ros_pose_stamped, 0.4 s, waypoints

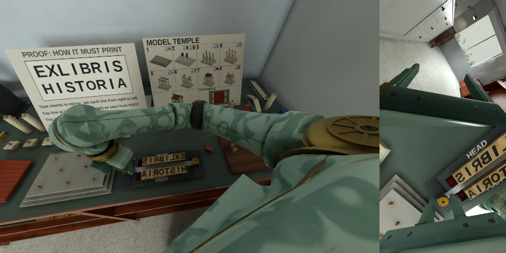R 431 23 831, -1 0 -100, -83 -56 1, 34. L -117 441 521, -93 37 -8, 21 67 71, 110. Base. Head -38 51. Camera 186 -47 1233, 49 -39 -78, -62 -79 0
right_pose: {position: {x: 0.4312, y: 0.0235, z: 0.8311}, orientation: {x: 0.882, y: -0.471, z: -0.004, w: 0.003}}
right_gripper: {position: 0.0344}
left_pose: {position: {x: -0.1171, y: 0.4408, z: 0.5210}, orientation: {x: 0.152, y: -0.719, z: -0.377, w: 0.564}}
left_gripper: {position: 0.1100}
base: {forward: 0.0000, left: 0.0000, turn_left: 0.000}
head: {pan: -0.663, tilt: 0.893}

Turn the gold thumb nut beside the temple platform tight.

right_pose: {position: {x: 0.4289, y: 0.0259, z: 0.8316}, orientation: {x: 0.850, y: -0.527, z: -0.003, w: 0.004}}
right_gripper: {position: 0.0031}
left_pose: {position: {x: -0.1170, y: 0.4408, z: 0.5211}, orientation: {x: 0.152, y: -0.720, z: -0.377, w: 0.563}}
base: {forward: 0.0000, left: 0.0001, turn_left: 0.000}
